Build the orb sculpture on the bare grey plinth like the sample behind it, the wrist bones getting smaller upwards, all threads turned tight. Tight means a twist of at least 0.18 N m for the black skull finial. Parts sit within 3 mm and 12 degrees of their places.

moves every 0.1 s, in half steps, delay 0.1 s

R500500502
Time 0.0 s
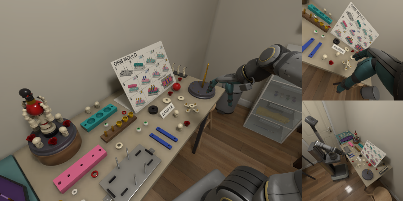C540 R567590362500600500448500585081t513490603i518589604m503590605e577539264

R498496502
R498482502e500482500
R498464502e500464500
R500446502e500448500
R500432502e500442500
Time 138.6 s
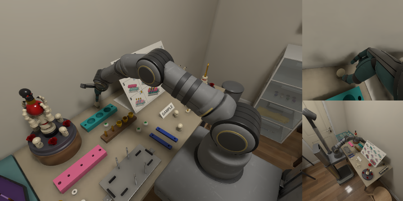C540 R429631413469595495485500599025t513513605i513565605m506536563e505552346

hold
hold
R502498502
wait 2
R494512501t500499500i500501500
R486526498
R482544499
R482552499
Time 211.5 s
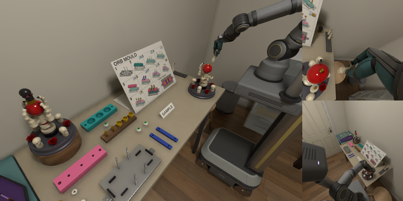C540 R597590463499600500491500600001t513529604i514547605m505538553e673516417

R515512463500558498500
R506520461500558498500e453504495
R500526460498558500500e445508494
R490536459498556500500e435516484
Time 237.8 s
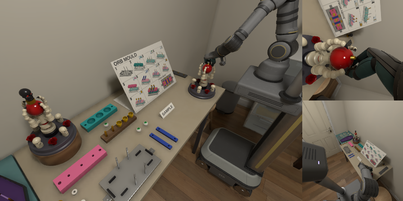C540 R591608462529589534423501564002t513528604i514547606m505537555e654514457

hold
Rt500503499i500497499
Rt499500500i500499500
Rt500499500i500501500
Rt500498500i500502500
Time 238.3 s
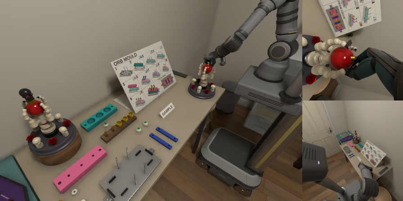C540 R591608462529589534423501564003t513527604i514547606m505537555e654514457

Rt500498500i500502500
Rt501497500i500503500
Rt500492500i499510500m500500502
Rt500493500i499510500m500498503
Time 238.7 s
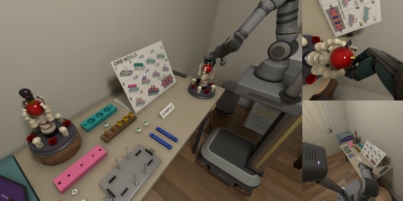C540 R591608462529589534423501564007t513524605i514550606m505537555e654514457

Rt499496500m500498504
Rt500499500m500499503
hold
Rm500500502
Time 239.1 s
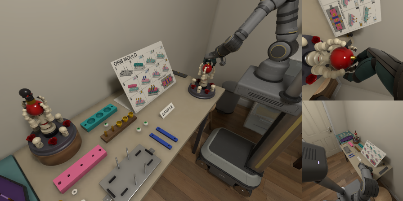C540 R591608462529589534423501564016t513519605i513559606m505535559e654514457

Rm500500502
hold
R505490507m500501501
R511474517
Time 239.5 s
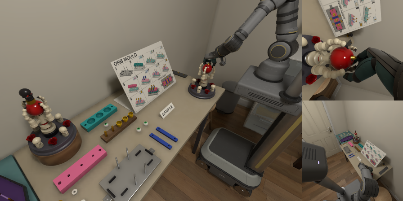C540 R591608462529589534423501564016t513519605i513559606m505535561e654514457

R517468542496498503500m500501501
R518476576493492505500
R496496604487484510500
R457518618482478513500
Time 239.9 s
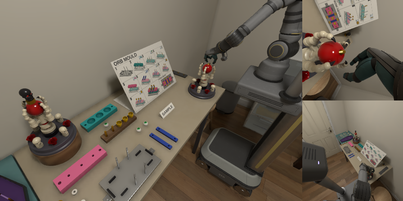C540 R593604469527591533422501562016t513519605i513559606m505536562e662511448

R417534620478474516500
R390546616476472516500
R375552610476472516500
R368554603478474516500e440592661
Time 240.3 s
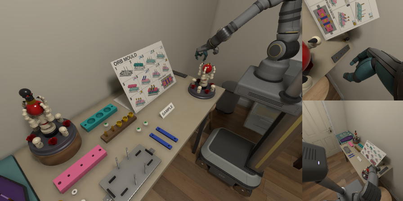C540 R581609487516596525414502551016t513519605i513559606m505536562e660513460

R363556598478474514500
R359556595478476514500
R356556587479476511500
R350556580479476511500
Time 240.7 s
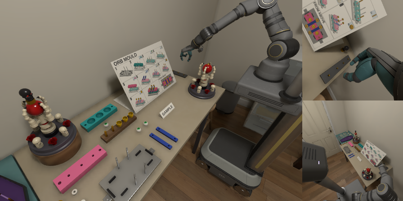C540 R559617501507599514408501538016t513519605i513559606m505536562e651528484

R353554569481478509500e415668555
R363550557483482507500e407668524
R385544544487486506500e415650497
R413536529490490503500e421616474
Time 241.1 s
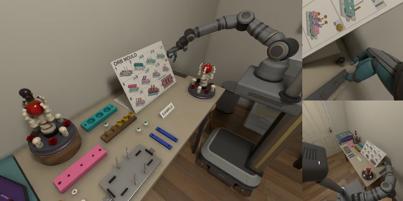C540 R536624512501600504404500527016t513519605i513559606m505536562e638553494

R444528519492494503500
R469518509
hold
hold
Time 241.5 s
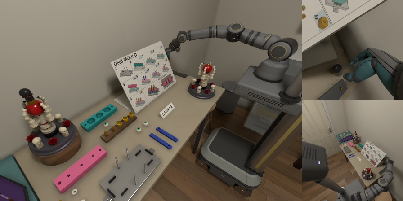C540 R527628515500600500403500524016t513519605i513559606m505536562e628568490

hold
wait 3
R502498498
R504498497
hold
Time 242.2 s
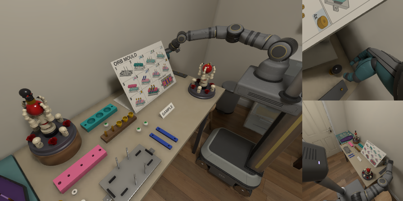C540 R526628515500600500403500524016t513519605i513559606m505536562e627569490

hold
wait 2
Rt500499500i500502500m500500501
Rt500493501i501509501m499501510
Rt500483501i503519501m498511528
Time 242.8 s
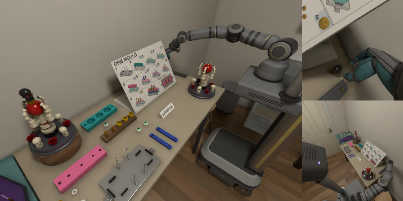C540 R527628514500600500403500524017t513519605i513560606m505536562e628568490

Rt500475500i505522500m498535540
Rt500477498i505518498m501552532
Ri505512497m501539516
Rm502525502
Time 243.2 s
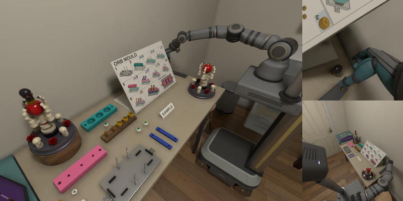C540 R527628514500600500403500524065t513497605i517583606m503564603e628568490

hold
hold
hold
R499512492500504500500t500505501i500497500m500494500
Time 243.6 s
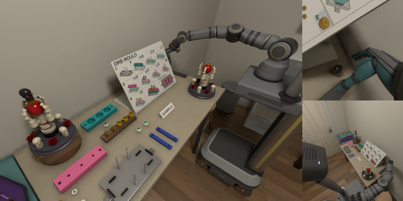C540 R527628514500600500403500524081t513490603i520585606m505589605e628568490

R495526483500508500500t500510501i500491500m500488500
R495542479500508500500t500515501m500488500
R495552481500508500500t500512500m500488500
R498552488t500510500i500494499m500495500
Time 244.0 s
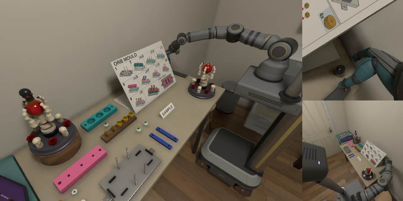C540 R526631512500600500404500526066t513499605i520576607m505579605e627569490

R499544494t500504500i500498499m500495500
R500528498t500503500i500497500m500496500
Rt500501500i500501500m500499500
Rt500505500i500498500m500498500
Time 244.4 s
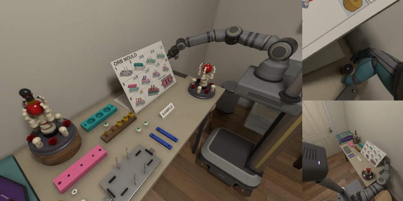C540 R526639511500600500404500528052t513508605i520573605m505572605e625572488

Rt500501500
R502500502t500502500i500499500m500498500
Rt500499500i500498500
Rt500505500i500495500m500495500
Rt500510500i500489500m500490500
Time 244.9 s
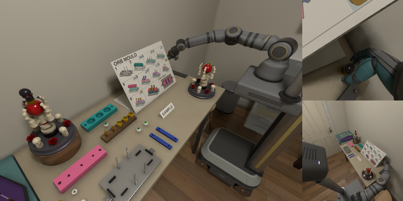C540 R526640511500600500404500528047t513510605i520571605m505570605e625572488

Rt500511500i500488500m500488500
R500498500t500511500i500488500m500488500
Rt500502500i500499500m500499500
Rt500505498i500500499m500499498
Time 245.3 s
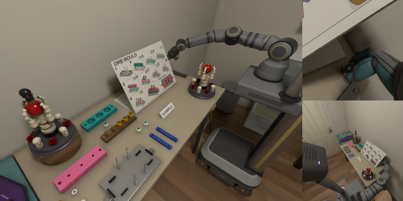C540 R526640511500600500404500528028t513519605i520559606m505559606e625572488

Rt501511497i499498499m500497498
Rt501511497i499496499m500495498
R504486501500502500500t501511497i499494499m500493498
R509464503500504500500i500493499m500492498
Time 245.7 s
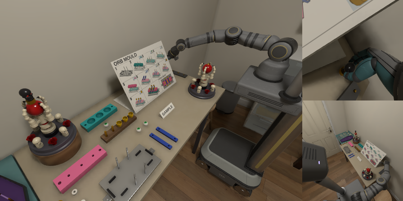C540 R525640511500600500404500528027t513521604i520560605m505560605e625572488

R531442507500514500500
R571430513500528500500t500511497e559396531
R613424523500544500500t500512497e585360527
R646424528500556500500e599344509
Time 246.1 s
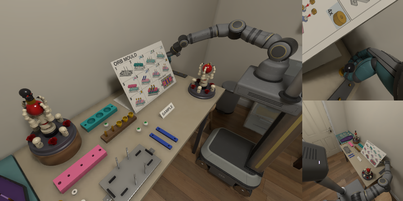C540 R531631512500600500407500537026t513520604i520559605m505559605e629564491

R665426531500564498500e601344485
R671428532498568498500
R673426532498568498500
R671426532500568498500
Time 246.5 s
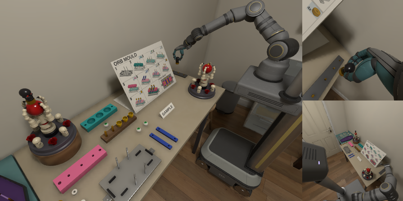C540 R555620516499600500424499565026t513520604i521559605m505559605e644540491

R671424532500568498500
R671424530500570498500
R669424531500570498500
R669424531500568498500
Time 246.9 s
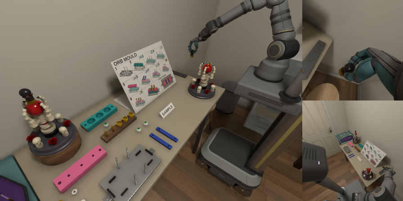C540 R582608521499600500452499588026t513520604i521559605m505559605e658522479

R669424531500568498500
R667424531500568498500
R660426530498566498500
R650430528498562498500
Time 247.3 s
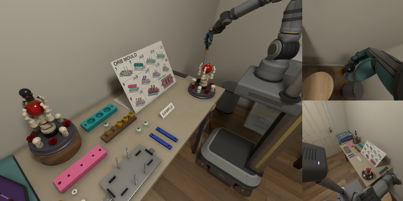C540 R608596526500600501487499599026t513520604i521559605m505559605e667512459

R627440523498552500500
R598452517500540500500
R565468512500526500500
R534482509500514498500
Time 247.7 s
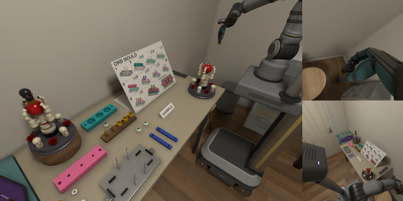C540 R628587530499600500515500599026t513520604i521559605m505559605e667510444

R515492506
Rt502512497i498494498
hold
hold
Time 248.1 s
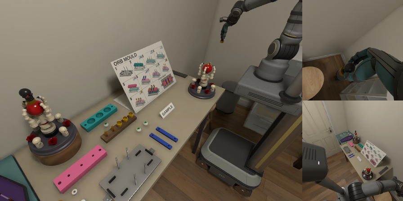C540 R631586531500600500519500598026t513520604i520559605m505559605e667510442

hold
hold
hold
R498500502
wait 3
Rt500512497i500494499
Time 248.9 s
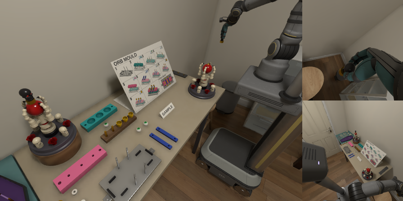C540 R630586531500600500519500598026t514520604i519559605m505559605e667510443

B499505500
B497515500
B495527500
B494538500
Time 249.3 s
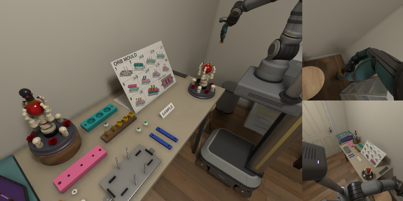C540 R629586528500600500519500598026t513520604i520559605m505559605e666510441

B493547500
B491555500
B489561500
B488566499
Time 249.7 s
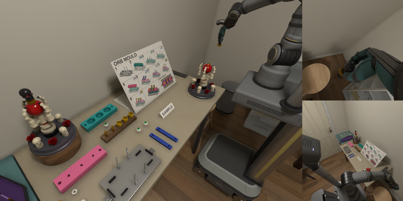C540 R618586511500600500519500598026t513520604i520559605m505559605e657510425

B488570499
B488571500
B488570500
B489567500
